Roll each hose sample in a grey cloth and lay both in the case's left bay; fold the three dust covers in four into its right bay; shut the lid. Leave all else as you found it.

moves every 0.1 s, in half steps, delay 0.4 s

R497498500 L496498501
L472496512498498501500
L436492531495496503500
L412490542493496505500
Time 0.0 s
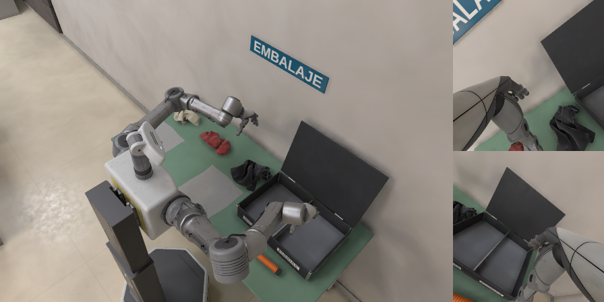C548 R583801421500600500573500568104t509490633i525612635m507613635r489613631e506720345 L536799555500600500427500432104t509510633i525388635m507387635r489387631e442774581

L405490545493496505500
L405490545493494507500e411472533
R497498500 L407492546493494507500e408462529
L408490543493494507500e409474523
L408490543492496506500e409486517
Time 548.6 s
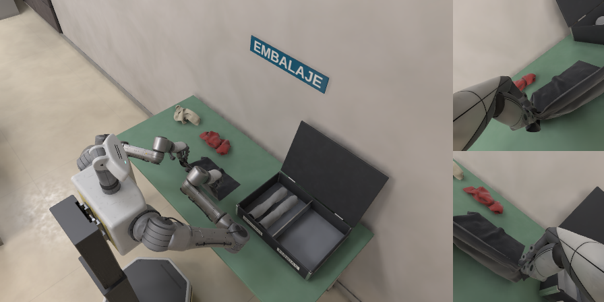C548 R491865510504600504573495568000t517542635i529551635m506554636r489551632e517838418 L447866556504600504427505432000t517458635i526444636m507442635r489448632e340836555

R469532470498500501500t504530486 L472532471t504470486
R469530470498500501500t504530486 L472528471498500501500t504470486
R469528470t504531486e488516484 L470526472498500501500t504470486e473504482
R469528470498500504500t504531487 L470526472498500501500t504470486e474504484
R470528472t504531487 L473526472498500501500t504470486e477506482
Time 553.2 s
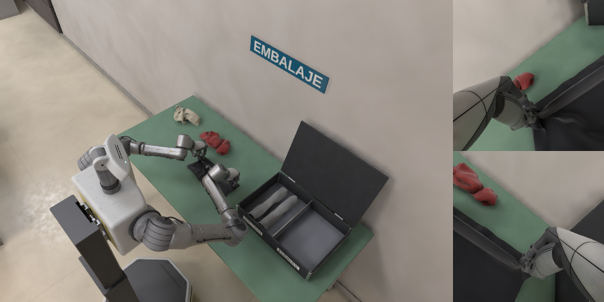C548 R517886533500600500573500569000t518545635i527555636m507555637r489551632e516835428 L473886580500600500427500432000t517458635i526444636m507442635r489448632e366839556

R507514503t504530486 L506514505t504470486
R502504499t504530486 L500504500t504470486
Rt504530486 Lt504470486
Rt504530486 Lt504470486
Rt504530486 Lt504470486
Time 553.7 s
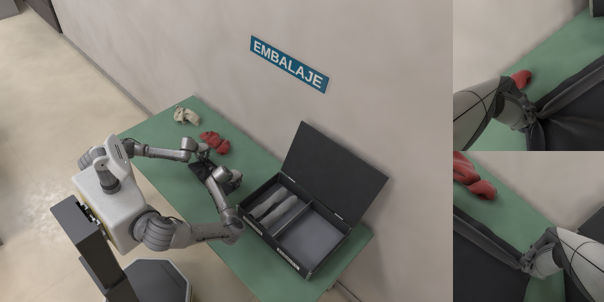C548 R520894536501600500573500568000t518545635i527555636m507555637r489551632e513836430 L477894583500600501427500432000t517458635i526444636m507442635r489448632e370840555

Rt503527487i494483492m499490494r500502500 Lt503472488i495517493m499507497r500499500
R503498500t501512494i497496497m500501497r500510501 L503498500t501487494i498504498m499498499r500490501
R504498502t498489499i500514500m500518500r500518501 L504498502t498508499i499486500m499485501r500482501
R504500502t497479500i503519500m500522499r500529502 L504498502t497519499i500479500m499481500r500472501
R504500502t496475500i501522499m499520499r500520500 L504500502t496522500i499478500m499481500r500481500
R504498502t497484500i500513499m500511499r500510498 L504498502t497516500i499486499m500490500r500490499
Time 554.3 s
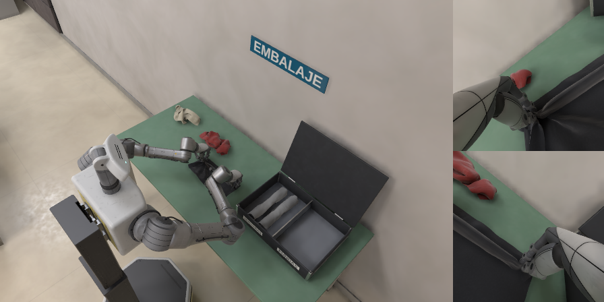C548 R521894536501600500573499568000t517544635i523557636m507554637r489552631e513836430 L477894583500600501427501432000t517458635i526444636m507442635r489448632e370840555

R503498500t499495500r500501498 L504498502t499505500i499495499m500497500
R503498500503502500500r500500499 L503498500
R504498502 L503498500
R504500502500500500500 L504498502
R504500502e504490509 L504498502
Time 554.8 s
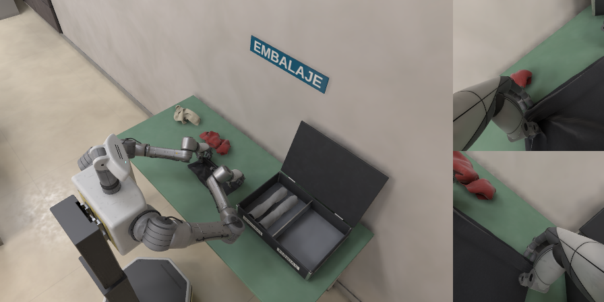C548 R522894538501600500573500568041t514522634i525579635m506578635r489579632e513836431 L478894584500600501427501432041t514478634i524421636m506421635r488421632e371840555

R506498501e503492508 L504498502
R506498501e499496506 L502498503
R504498502 L502498503
R504498502 L503500500
R504500502 L503500500499500498500
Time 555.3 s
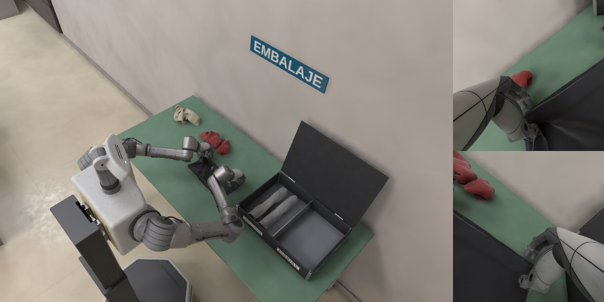C548 R523894539501600501573499568040t514523634i525579635m507579635r489579631e513835432 L479894585500600501427501432040t514478634i524421635m506421635r488421632e372840555

R503500500 L504498502
hold
hold
hold
R499498498509500491500 L499498498509500491500
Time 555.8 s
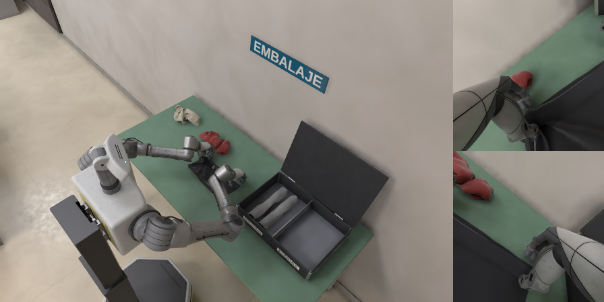C548 R524895540500600500573499568040t514523634i525579635m507579635r489579631e513835433 L481895587501600500427501432040t514478634i524421635m506421635r488421632e373839555

R500496500516500484500 L499496498516500484500
R500496500519500482500 L499496498519500482500
R500496497519500482500 L500498497519502482500
R500498497511500487500 L500500497512502489500
L500498497504500495500
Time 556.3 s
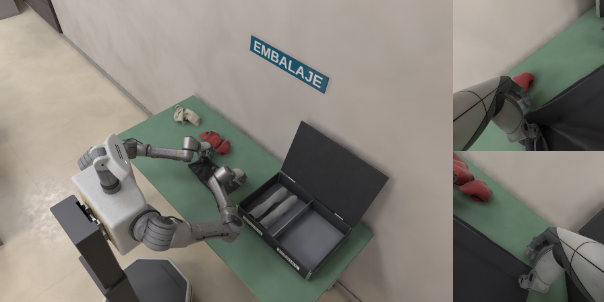C548 R525894540506600506573491568040t514523634i525579635m507579635r489579631e512837431 L481894587506600506427509432040t514478634i524421635m506421635r488421632e371842553

hold
R499500498
L499498498
hold
hold
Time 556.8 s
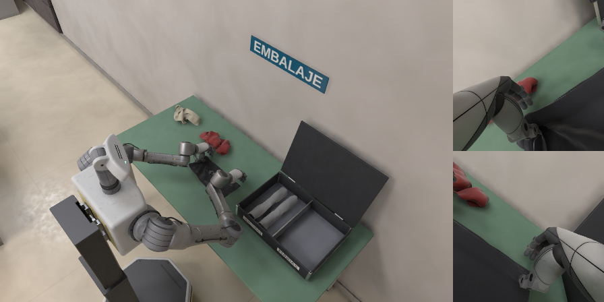C548 R525894541515598514572479567040t514523634i525579635m507579635r489579631e511840428 L482894588515598514428521434040t514478634i524421635m506421635r488421632e368846550

R500500497
R502502499 L500500497
R500502500
R499502498 L500500497
R499502498 L499500498
L500502500
R500502497 L500502500
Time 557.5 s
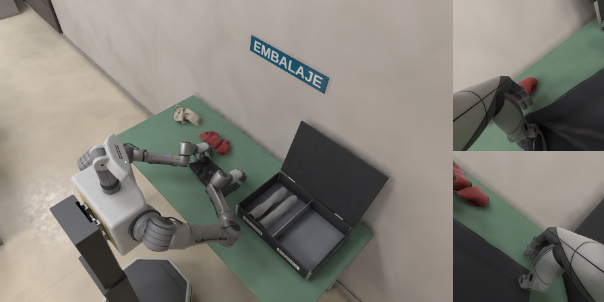C548 R525895541515598514572479567040t514523634i525579635m507579635r489579631e510840429 L482894588515598514428521434040t514478634i524421635m506421635r488421632e368846550

hold
hold
R500502500 L502500499
R505502504 L505500504
R509502506 L507500507
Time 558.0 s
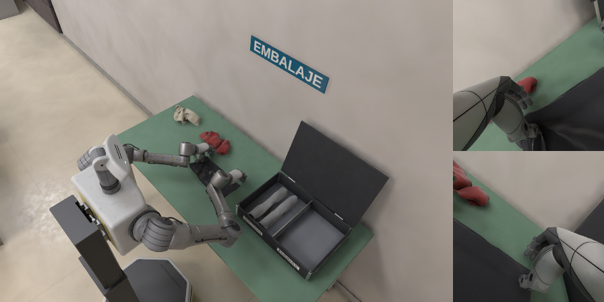C548 R525895541515598514572479567040t514523634i525579635m507579635r489579631e510840429 L482895588515598514428521434040t514477634i524421635m506421635r488421632e368846549

R510500507 L510500507t500499501
R510500507 L511498509
R511500509t500499500 L511498509
R511498509 L510498507
R510498507 L510498507
R509498506 L510498507
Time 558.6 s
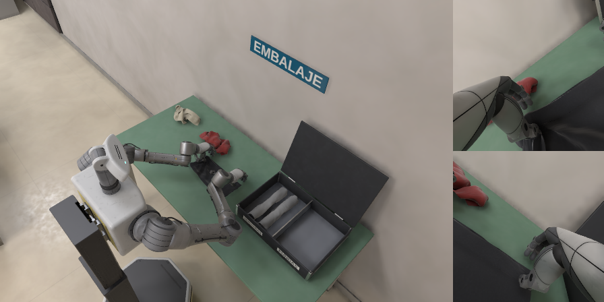C548 R527895543515598514572479567040t514523634i525579635m507579635r489579631e510839431 L484895589515598514428521434040t514477634i524421635m506421635r488421632e371845550

R505498504 Lt500500499
hold
hold
hold
R498494497500500503500t500502500m500499500r500498500 L498492497498500501500t500499500i501502500m500501500r500503500
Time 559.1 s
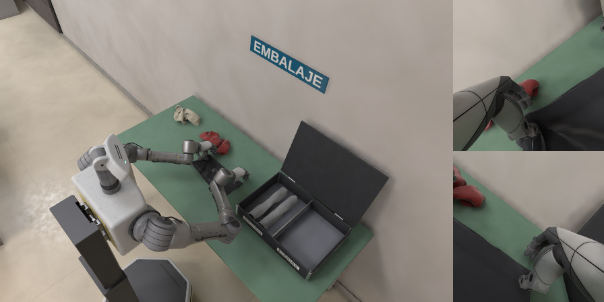C548 R530895545515598514572479567041t514522634i525579635m507579635r489579631e510839433 L486895592515598514428520434039t514477635i524421635m506421635r488421632e374844550

R495490493498500504500t501503500i500497500m500497500r500497500 L495488493496500505500i500501500m501500500r500504500
R494488492496500505500t500507499m500499500r500496500 L494486492496500505500t500492499i500504499m500502500r500505500
R493488490496500505500t500501500i500500501r500499500 L494488492496500505500t500500501i500501500m500501500r500502500
R491492491495500503500t500502500i500498500m500497500r500497500 L494492492496500505500t500498500i500504500m500504500r500504500
R491498491495500503500t501504500i500495500m500493500r500495500 L493496490496500505500t500497500i500506500m500507500r500506500
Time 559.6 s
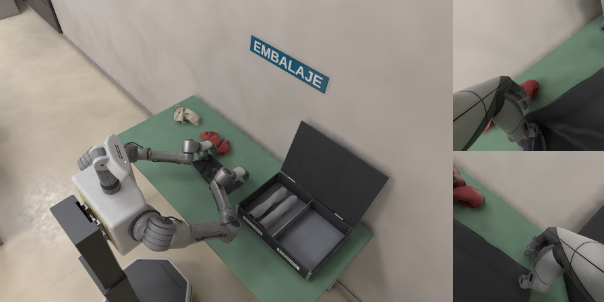C548 R530894545513598513572481567039t514524634i525579635m507578635r489577631e510838432 L486894592513598513428518433038t514476634i525422635m506422635r488423632e373844551

R490500493496500505500t501508501i500491500m500490501 L493500490495500503500t501492500i500510500m500510500
R491500491496500505500t501509500i500490500m500490500r500495500 L493500490495500503500t500497500i500501500m499500500r500502499
R491500491496500505500t500507498i499496499m500498499r500496500 L493500490496500505500t501487497i499506499m500502499r500502499
R493500493496500505500t500499500i500499500m500499500r500499500 L493498490496500505500t502477492i499512496m500506497r500504500
R493500493493500505500t500501500i500498500m500499500r500497500 L493498490496500505500t503473490i499516495m500509497
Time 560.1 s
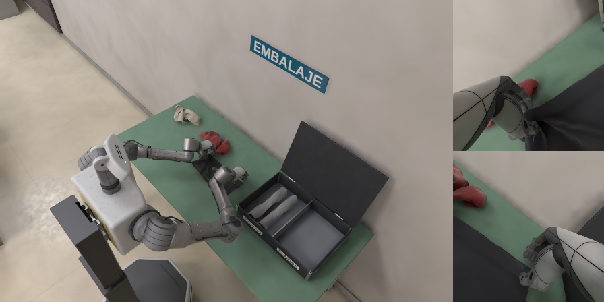C548 R527893543509599509573487567026t515530634i525573635m507572635r489572631e511837432 L484893589509599509427513433025t515470634i525429635m507429635r488431632e373842553

R491498491495500503500t500506499i500495499m500497500 L493498490496500505500t501482493i499511496
R491498491496500505500t500499500i500499500m500499500r500499500 L493500490495500506500t500489496m500504500r500502500
R493500493496500505500t500500501i500499500m500499500r500499500 L493500490t500490496i499509497m500503500r500502500
R495502493t500505498i499497499m500498499 L495502493497500502500t500490496m500503500r500502500
R498504497t500499500i500500501m500499500 L498506497t499492497m500503499r500503500
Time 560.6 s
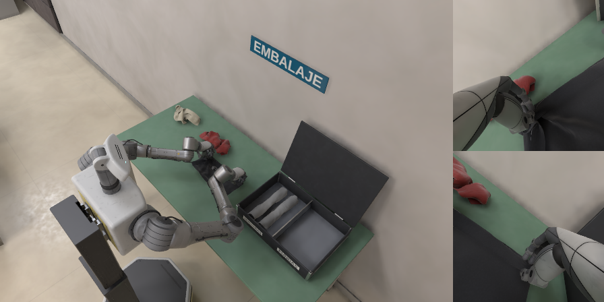C548 R525894541505600505573493568014t516536634i525566635m507566635r489567631e511837432 L482893587505600505427507432000t519450628i524438633m506436632r488435632e373841553

R499506498t500502500i499500500 L500506497t499498500i499506499m500502500r500503500
R499506498t500506498i500497499m500498499 L499506498t498502502i499504500m500501501
Rt499498501i500499500m499500500 L499502498t498505503i499503500m500500501r500502500
R500500497t499497501i501501501 Lt498505503i499502500r500502500
Rm500502501 Lt498505503i500501500m500499501r500503500
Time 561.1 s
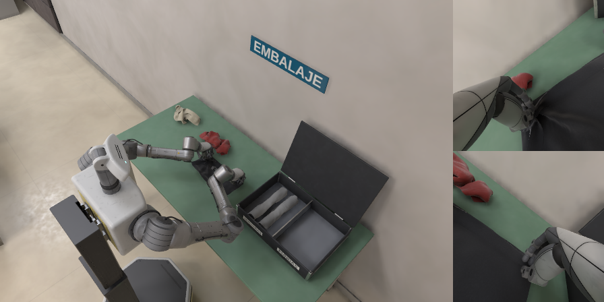C548 R524895540503600503573496568011t516537633i524565635m507565635r489566631e511837432 L481895586503600502427503432000t519448629i525439634m506439633r489439632e373841553

Lt498505502
Lt499504501
R499498498 Lm500501500r500501500
R499500498 L499500498i500499500
R499502498 L499502498t499502501
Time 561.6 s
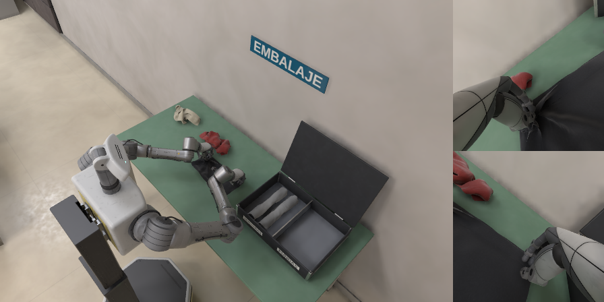C548 R524896540503600503573496568013t516536634i525565636m506565635r489566631e511837432 L481895586503600502427503432000t518455633i525440635m506438635r489442632e373841553

R499502498 Li500499501m500500501
R499502498 L499502496
R500504497
L499500498r500501500
Li500501500
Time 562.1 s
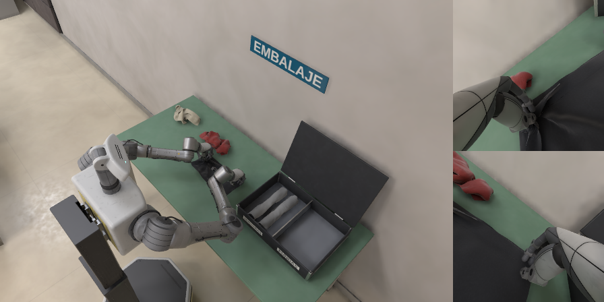C548 R524896541503600503573496568013t516536634i525565636m507565635r489566631e511838432 L481896586503600502427503432002t517457634i525439635m506439635r489443632e373841553

Ri500501500
Lr500501500
Lm500501500
hold
Ri500501500
Rt500498500i500503500m500502501r500502500
R502502499t500497500i500504500m499503501
R503502500
R503502500t499495500i500505500m500506501r500503500
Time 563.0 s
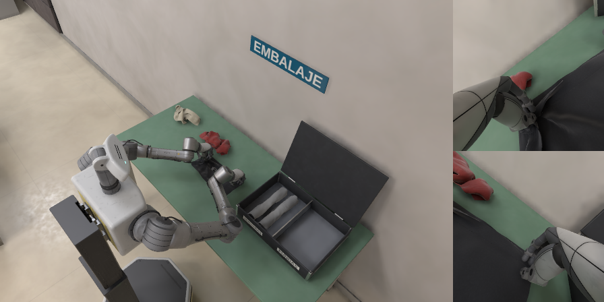C548 R524896541503600503573496568013t516536634i525565635m507565635r489566631e510838433 L481896586503600502427503432001t517457634i525440636m506440636r489444632e373841553

R503502500r500502500
R506502501t499493500i499507500m500509501r500504500
R506502501i500504500m500507501r500502500
R506502501t499491501i500505500m500510501r500505500
R504502502i500501500r500503500
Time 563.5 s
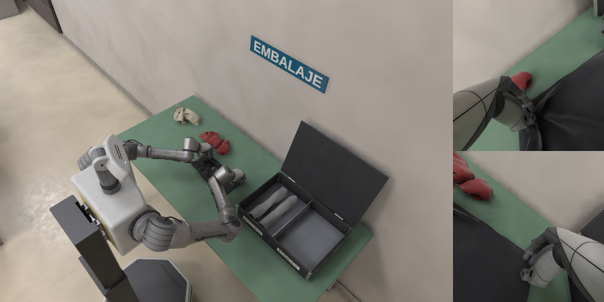C548 R525896541503600503573496568020t516533634i525570635m506568635r489570631e510837433 L481896586503600502427503432001t517457634i525440636m506440636r489444632e373841553

R503502500t498490500i500502500m500510500r500505500
R504502499
R504504499t498489500i500504500m500503500r500505500
R503502500t498491500m500499500
R503502500t498490500i500505500m500499500r500504500
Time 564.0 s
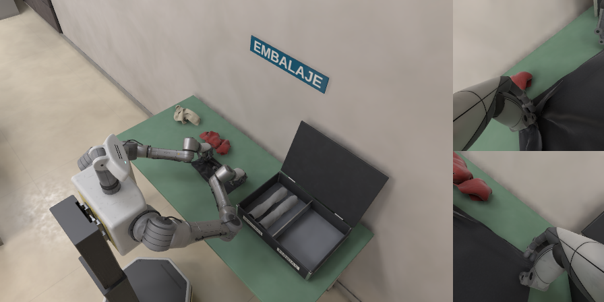C548 R526896542503600503573496568035t515526634i524575635m506579636r489575631e510837434 L481896586503600502427503432001t517457634i525440636m506440636r489444632e373841553

R506502501t499491500i500504500m500501500r500504500
R504504499t499492500i500504500r500504500
R503504500r500503500
Rt499496501
Rt500498501m500501500
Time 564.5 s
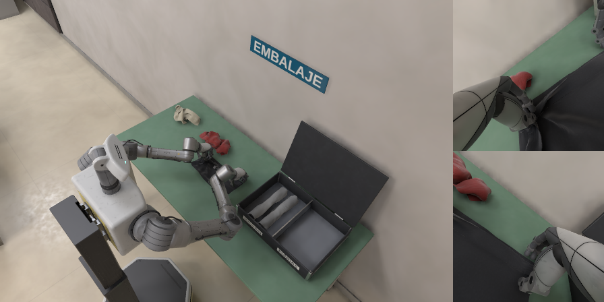C548 R527897543502600503573496568050t513516633i525581635m506582635r489581631e510836435 L481896586503600502427503432001t517457634i525440636m506440636r489444632e373841553

Rt500500501
hold
R499502496t500501501
R499496496500500500500t500502500 L502496499t499504501i500498500m500498500r500496500
R500490497498500501500t500502500 L503492500500500503500t499508501i500494500m500494500r500491500
R500486497498500501500t500502500 L504488502t498510501i500492500m500492500r500488500
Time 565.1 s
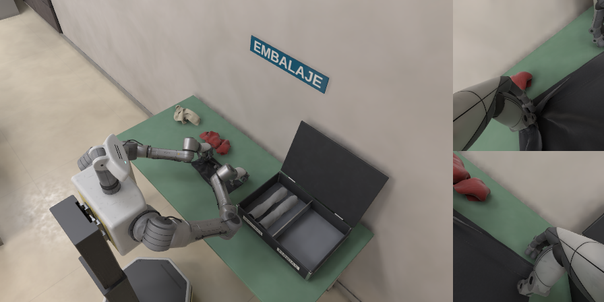C548 R527896544502600503573496568054t512513634i525583635m506584636r489584631e510836436 L481896586503600502427503432001t517457634i525440636m506440636r489444632e373841553

R499482498498500501500t500502500 L504486502498498501500i500493500r500490500
R498482497498500501500t500502500 L503486500498498501500t499505500
R496480498497498502500t500502500i500498500m500498500r500498500 L503486500498500504500t500500499i501500500m500501500r500499500
R486470500495494503500t501505500i500496500m500496500r500496500 L498480501496500505500t500502500i500498500m500498500r500497500
R474462501495490506500t500506499i500498500m500498499 L495472503495500506500t499505500i500494500m500494500r500494500
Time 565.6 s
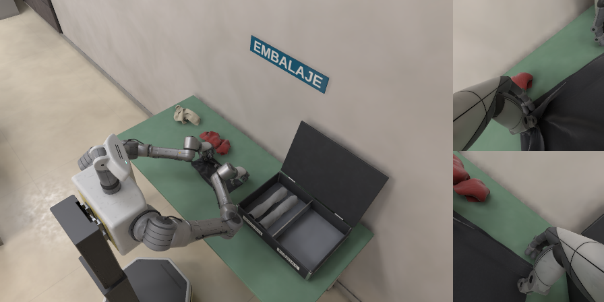C548 R527894543501600501573498568051t513516634i525583635m506584636r489584631e511835436 L482894587501600501427502432017t516466635i525433635m506433635r489433632e375840554

R470458502495488506500t501515497i500493499m500496499 L493468505495500506500t499509500i500491500m500490500r500490500
R468458503492488506500t500501500i500499500m500499500 L491468504495500506500t499508500i500492500m500491500r500492500
R468458503492488506500t500506499i500496500m500497500e509472520 L491468504495500506500i500495500
R466458504493488507500t499494501i500502500m500500501e508472519 L493470505493500507500
R468460503493490507500i500502500e505474518 L493470505493500507500t500501500
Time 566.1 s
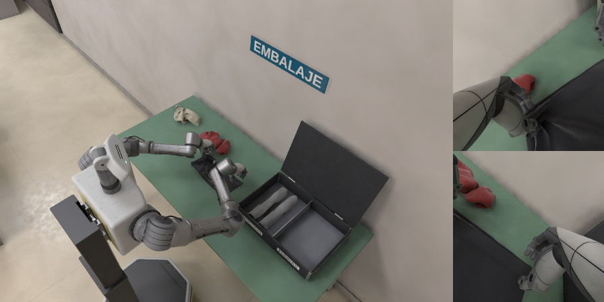C548 R523886544497600497569504573040t514524634i525580635m506581635r489580631e513831437 L481889588497600497427496432029t515472634i525427635m506427636r488426632e376836557

R472462502495490506500 L494472502495500506500
R483476500 L496482501
R493490497498498501500
hold
hold
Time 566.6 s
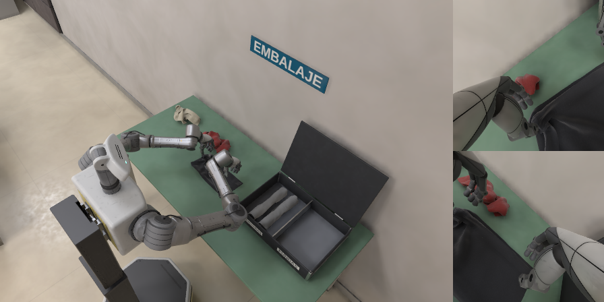C548 R514876545492599490560513579041t514523634i525579635m506579636r489580631e515825441 L479881589491599491428487432039t514477634i525422635m506421636r488421632e377831560

hold
L501500494
L509514491505500494500
L516528488510502490500
L517534486511502487500
L517534486511500487500
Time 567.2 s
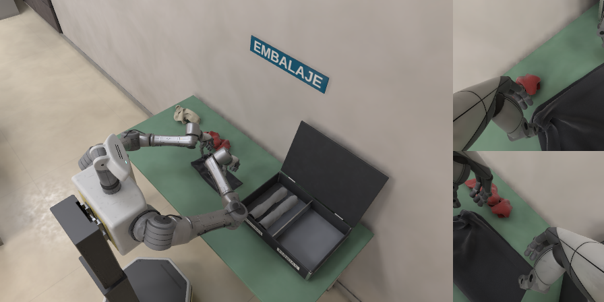C548 R513875545492599489559514579041t514522634i525580635m506579636r489580631e515824441 L479880589490599491428487432039t514477634i525422635m506421636r488421632e378830561

L512528489509500491500
L504520492
L501516494
L502516496
L502516496
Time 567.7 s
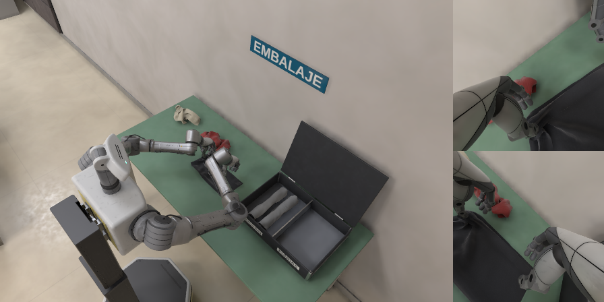C548 R513875545492599489560514579042t514522634i525580635m506579636r489580631e515824441 L484889587499600499427499432039t514477634i525422635m506421636r488421632e377838555

L501516494
L499510496
hold
R499498498
hold
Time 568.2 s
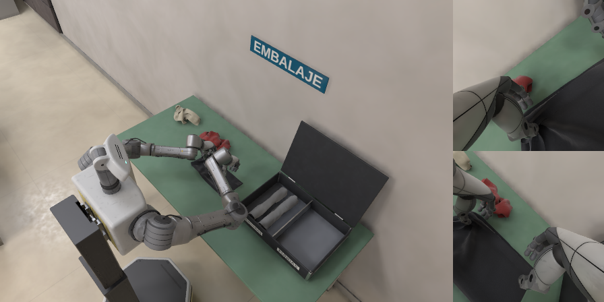C548 R513875545492599489560514579042t514522634i525580635m506579636r489580631e515824441 L485894587500600500426500432039t514477634i525422635m506421636r488421632e378840553

Lt500498500i500502500m500502500r500502500
Lt501494500i500505500m500505500r500506500
Li500505500m500505500
Lt501495500i500505500m500506500r500506500
Lt501496500i500505500m500506500r500506500
Lt501496500i500505500m500506500r500506500
Lt501496500i500505500m500506500r500506500
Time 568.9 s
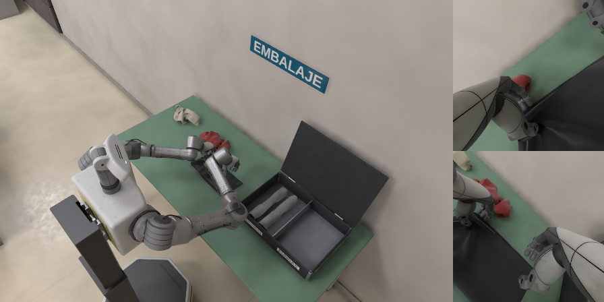C548 R513875545492599489560514579042t514522634i525580635m506579636r489580631e515824442 L485895586500600500427500432033t515473634i525425635m506424636r488425632e378840553

Lt501496500i500505500m500506500r500506500
Lt501496500i500505500m500506500r500506500
Lt501496500i500505500m500506500r500506500
Lt501496500i500506500m500506500r500506500
Lt501496500i500506500m500506500r500506500
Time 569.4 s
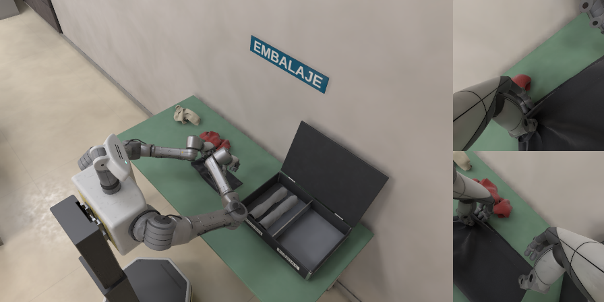C548 R513875545492599489560514579042t514522634i525580635m506579636r489580631e515824442 L485895586500600500427500432018t516467634i525432636m506433636r489434632e378840553

Lt501495500i500506500m500506500r500506499
Li500506499m500506499r500506499
Lt501495500i500506499m500506499r500505500
Lt501494500i500506499
Lt501497499
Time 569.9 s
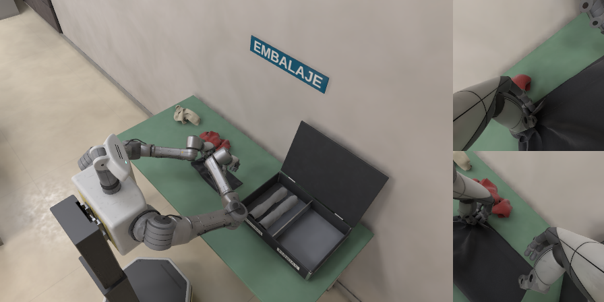C548 R513875545492599489560514579042t514522634i525580635m506579636r489580631e515824442 L485895586500600500427500432004t517461634i525440636m506442636r489443632e378840553

Lt501490497i498505498
Lt503479493i497511496m499509496
Lt504468487i496515493m499512494
Lt504467486i496517493
Lt504467485m499513493
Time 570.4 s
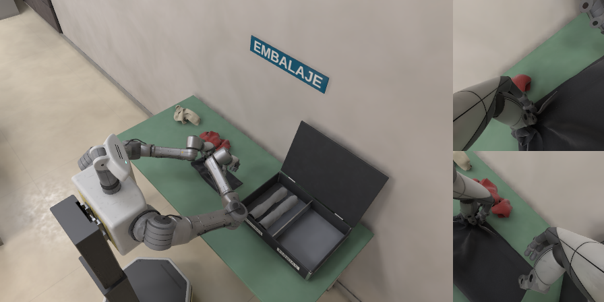C548 R513875545492599489560514579042t514522634i525580635m506579636r489580631e515824442 L485895586500600500427500432000t516461636i526445636m507445637r489449632e378840553

Lt504467485
Lt504467485i501518492
Lt504467486
Lt504467486
Lt504468486
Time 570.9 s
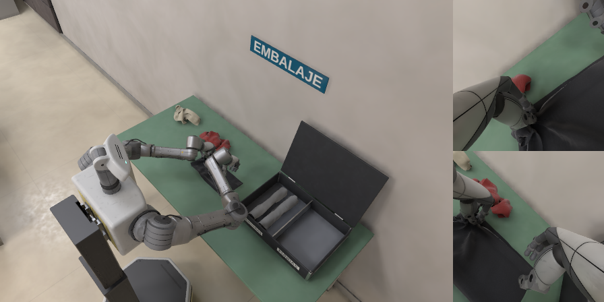C548 R513875545492599489560514579042t514522634i525580635m506579636r489580631e515824442 L485895586500600500427500432000t517460635i518445635m507446637r489449632e378840553

Lt504468486
L499492496t504468486e505492507
L495478493t504468486
L491466491t504468486
L489464491t504468486
